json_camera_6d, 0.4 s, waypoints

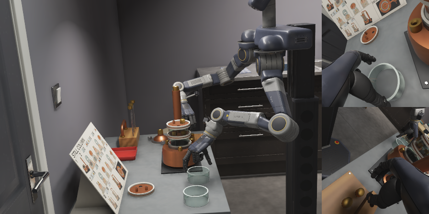R 166 115 2204, 10 98 19, 29 15 -95, 36, tips 14 21 125, 24 72 126, 6 72 125, -10 40 66, -21 39 59. L 164 257 1755, 8 97 24, 95 -15 29, 96, tips 15 12 123, 24 -105 125, 7 -106 125, -10 -40 66, -21 -39 60. Base. Camera 753, -8 -97 -24
{"right": {"position": [0.166, 0.115, 2.204], "rotation": [0.953, -0.150, 0.263, 0.285, 0.155, -0.946], "gripper": 0.036, "thumb": [0.014, 0.021, 0.125], "index": [0.024, 0.072, 0.126], "middle": [0.006, 0.072, 0.125], "ring": [-0.010, 0.040, 0.066], "little": [-0.021, 0.039, 0.059]}, "left": {"position": [0.164, 0.257, 1.755], "rotation": [-0.314, -0.206, 0.927, 0.946, -0.145, 0.288], "gripper": 0.096, "thumb": [0.015, 0.012, 0.123], "index": [0.024, -0.105, 0.125], "middle": [0.007, -0.106, 0.125], "ring": [-0.010, -0.040, 0.066], "little": [-0.021, -0.039, 0.060]}, "base": [0.000, 0.000, 0.000]}

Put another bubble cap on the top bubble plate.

{"right": {"position": [0.168, 0.185, 2.225], "rotation": [0.946, -0.145, 0.288, 0.310, 0.155, -0.938], "gripper": 0.036, "thumb": [0.015, 0.021, 0.125], "index": [0.024, 0.072, 0.126], "middle": [0.006, 0.072, 0.125], "ring": [-0.010, 0.040, 0.066], "little": [-0.022, 0.039, 0.059]}, "left": {"position": [0.164, 0.257, 1.755], "rotation": [-0.314, -0.205, 0.927, 0.946, -0.145, 0.288], "gripper": 0.096, "thumb": [0.015, 0.012, 0.123], "index": [0.024, -0.106, 0.124], "middle": [0.006, -0.106, 0.125], "ring": [-0.010, -0.041, 0.065], "little": [-0.021, -0.039, 0.060]}, "base": [0.000, 0.000, 0.000]}
